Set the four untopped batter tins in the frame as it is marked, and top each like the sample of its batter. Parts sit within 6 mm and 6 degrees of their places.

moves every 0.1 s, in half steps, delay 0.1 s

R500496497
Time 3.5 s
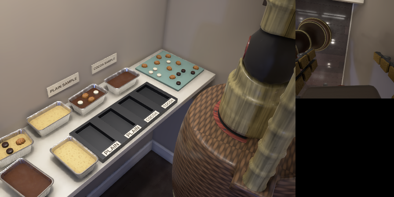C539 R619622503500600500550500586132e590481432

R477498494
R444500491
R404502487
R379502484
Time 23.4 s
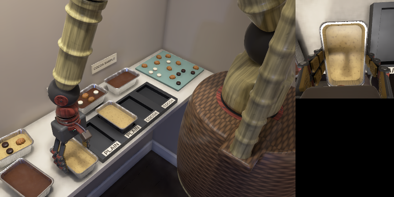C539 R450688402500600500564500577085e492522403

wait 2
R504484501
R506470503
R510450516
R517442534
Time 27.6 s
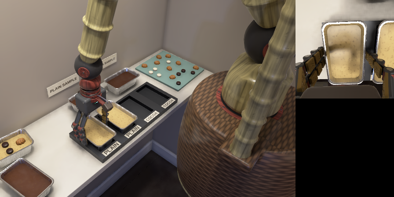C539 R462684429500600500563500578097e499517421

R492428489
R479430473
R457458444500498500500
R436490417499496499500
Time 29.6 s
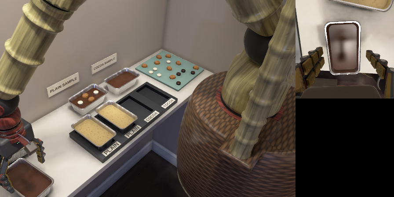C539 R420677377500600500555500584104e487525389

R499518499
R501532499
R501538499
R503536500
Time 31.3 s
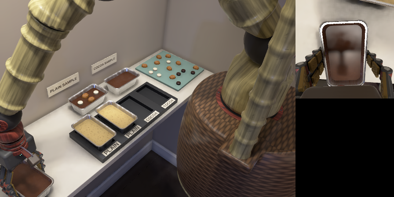C539 R419688377500600500554500584087e483534388

hold
hold
R503484500
R507470504
R520454523
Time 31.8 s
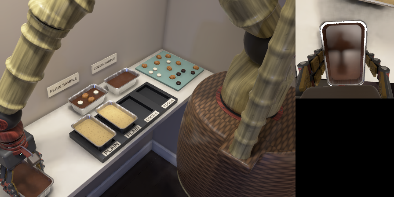C539 R420687377500600500554500584085e483534388

R539448546500502500500
R557448567
R570452580500504500500
R574456587
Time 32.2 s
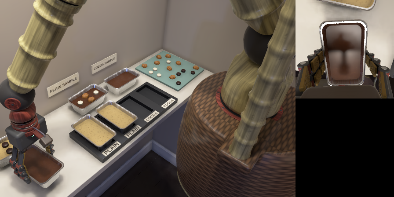C539 R428677388500600500555500583085e488523394

R574460587500504500500
R574464587
R574466587501502499500
R577474590501502499500
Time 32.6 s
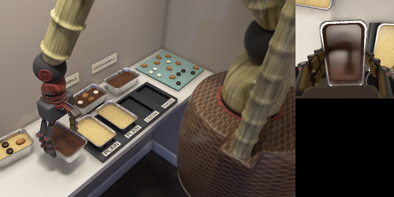C539 R443670406499600499557501582085e497511405

R578484592501504499500
R578494592
R575496591501504499500
R577498593
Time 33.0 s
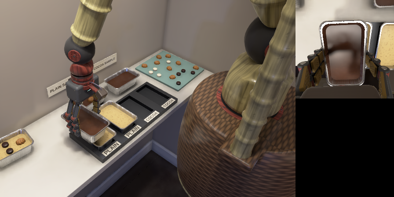C539 R459668425499600499559501581085e506505416

R578498592
R578498592501502499500
R578498592503504497500
R577498593
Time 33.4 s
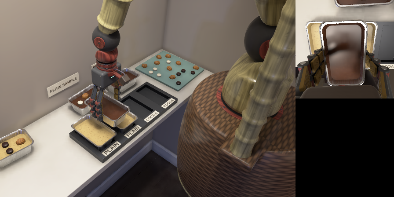C539 R475668444499600499561502580085e513502428

R577498593501504499500
R575500589
R568504582
R556516569503502500500
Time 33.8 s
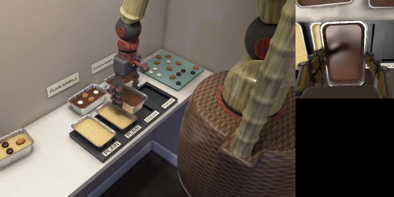C539 R490669463499600499562501578085e521502441

R543528553
R528542531501502499500
R511544517
R507530504
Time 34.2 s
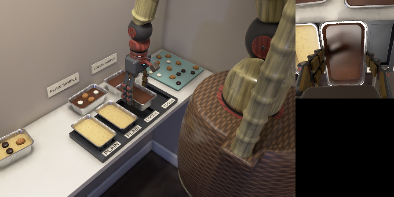C539 R498676472499600499563501577085e524506450

hold
hold
hold
hold
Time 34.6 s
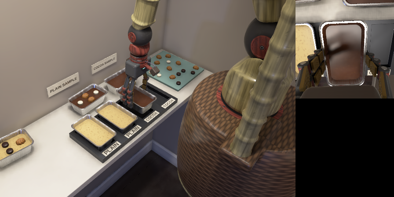C539 R498679472500600500563501577085e523509452

hold
R500506500
R501514499
R503520497
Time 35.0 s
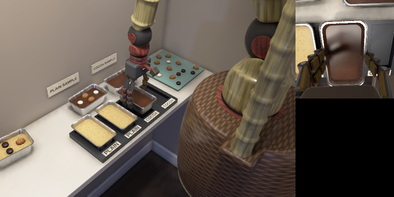C539 R498680472500600500563500577085e522510453

R503520500
R501518501
R503514500
R503510500
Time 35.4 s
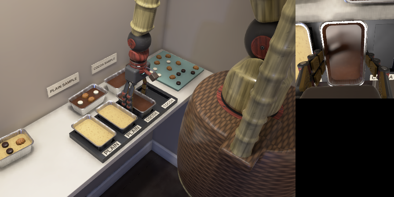C539 R498685472500600500563500577085e520514454

R503506500
hold
hold
hold
hold
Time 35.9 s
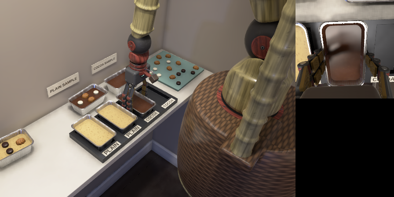C539 R498687472500600500563500577085e519516455

R503498500500500500512
hold
hold
hold
hold
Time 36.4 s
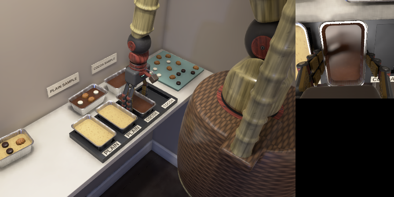C539 R498687472500600500563500577090e519516455

hold
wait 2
R503486500
R503472500
R503454500
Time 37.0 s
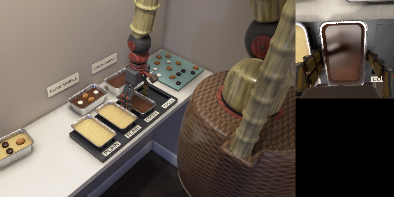C539 R498686472500600500563500577097e519516455

R501444501500498500507
R496444513500486500500
R490456527500470500500
R484476544500450500500
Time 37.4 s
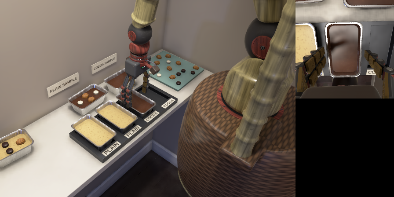C539 R497676473500600500560500580097e524507452

R477494556500436500500
R477504562501430499500
R475504563501428499500
R475502560500428500500
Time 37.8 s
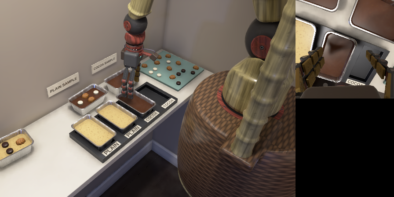C539 R493674484500600500522500598104e524508456

R477500559500430500500
R477502559501430501500
R475502560501428501500
R475502560501428501500
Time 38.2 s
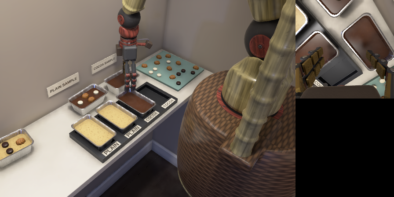C539 R487675497500600499470501596104e522513462

R475502558503432500500
R481502546503446500500
R487500532501462501500
R496496515501480501500
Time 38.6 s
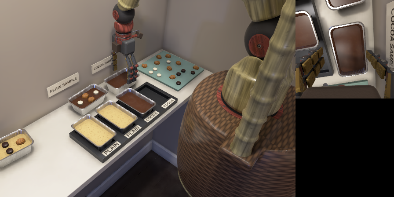C539 R482677509500600499430501571104e520518467

hold
R501496499
R501498499500500500500
R501498499
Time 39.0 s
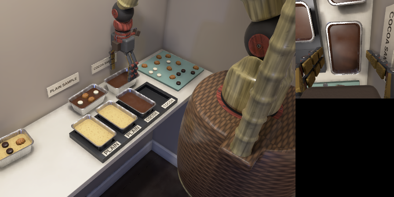C539 R481676511500600500424500564104e520519468

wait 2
R501496499
hold
R500496497
hold
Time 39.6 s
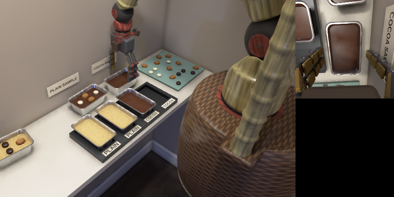C539 R481677511500600500423500564104e520519468

hold
hold
R504508499
R506520500
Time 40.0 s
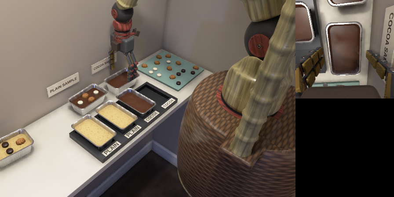C539 R481677511500600500423500564104e520519468

R504532501
R501538501
R501538499
R501528499
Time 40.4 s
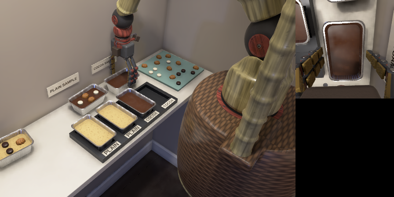C539 R481684511500600499423500564104e519524470

R501514499
R503504497
R503500497
hold
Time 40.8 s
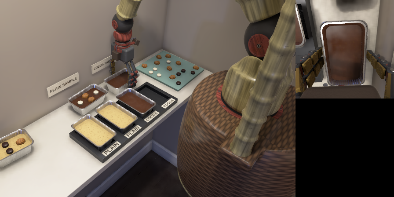C539 R481688511500600500423500564104e518527472

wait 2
R501496499500500500480
hold
R501498501
R501498501
hold
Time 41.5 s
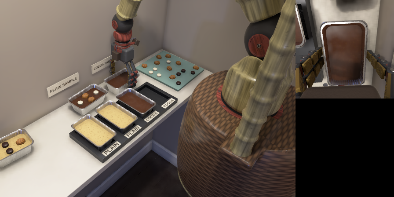C539 R481688511500600500423500564104e517527472

hold
hold
hold
hold
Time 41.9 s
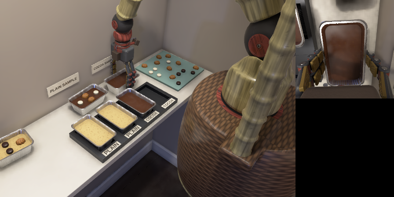C539 R481688511500600500423500564084e517528472

hold
R501484499
R503470497
R511448494501510501500
R521434490501524501500
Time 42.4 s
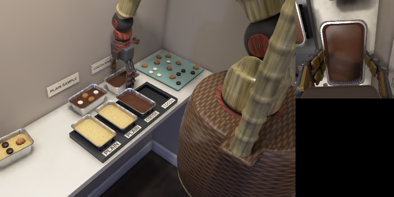C539 R481686511500600500423500564084e518526471

R534428483500538500500
R544434477499548499500
R546452478499554499500
R540472481500554500500
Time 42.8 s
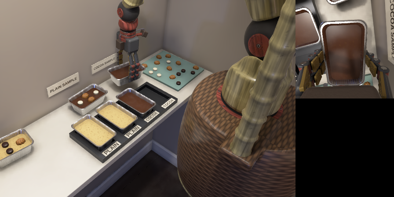C539 R487673508500600500442500581084e525513466

R538486482500554500500
R540492481499554499500
R543494481497552500500
R544496479499552501500
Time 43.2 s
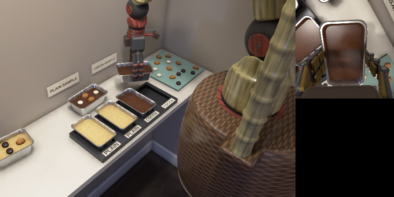C539 R495669504500600500478500598084e529508464

R544496479500554500500
R543498478500554500500
R538502479500552500500
R537508481499552499500
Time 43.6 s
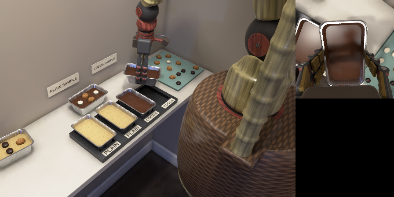C539 R504670500499600500517500599084e534506463

R540520481499552499500
R543530478500550500500
R538534479500540500500
R528530486500528500500
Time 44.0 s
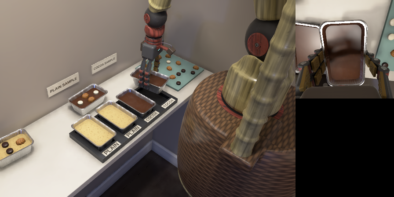C539 R512674496500600500553500585084e536507464

R514518492500516500500
hold
hold
hold
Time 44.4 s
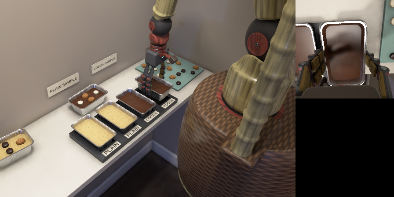C539 R516679494500600500564500577084e536511466

hold
R501504499
R501512499
R501520499
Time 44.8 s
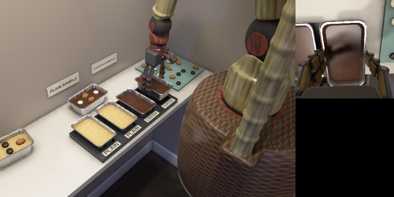C539 R516680494500600500564500577084e536511466

R501520499
R503520497
R501514499
R501510499
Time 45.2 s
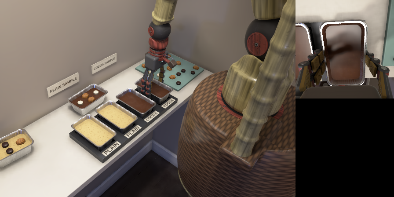C539 R516685494500600500564500577084e534515469

R500504497
R500500497
hold
R501498499
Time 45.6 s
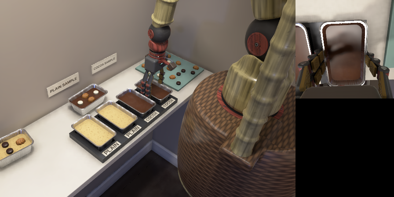C539 R516687494500600500564500577084e534517469

hold
hold
hold
R503498500
R504498501500500500513
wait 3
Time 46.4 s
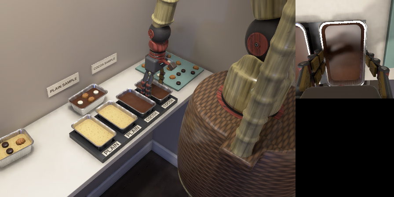C539 R516687494500600500564500577084e534517470

hold
hold
hold
hold
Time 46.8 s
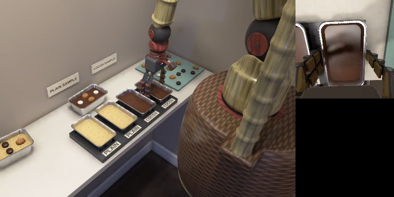C539 R516687495500600500564500577097e534517470

R501486499
R501472499
R501452499
R503440500
R513430516
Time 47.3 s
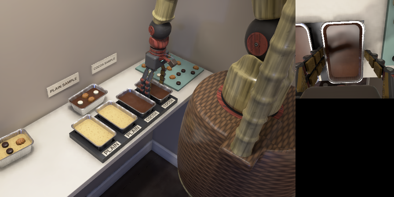C539 R516682495500600500564500577097e535513467

R525432537
R544450571
R561472597
R569486611
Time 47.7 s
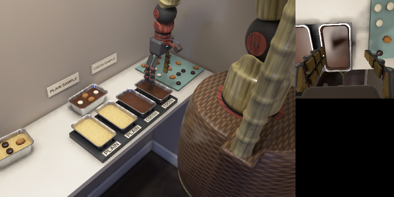C539 R521669502499600500564500577097e543504466

R571488613
R569488611501500499500
R567486603
R558488588
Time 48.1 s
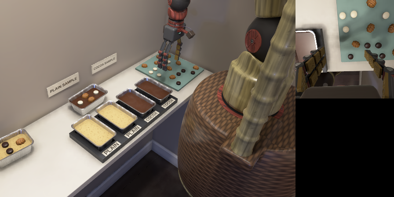C539 R535667526499600499563501577097e554507476

R547490574
R536492554
R524492536
R513494516
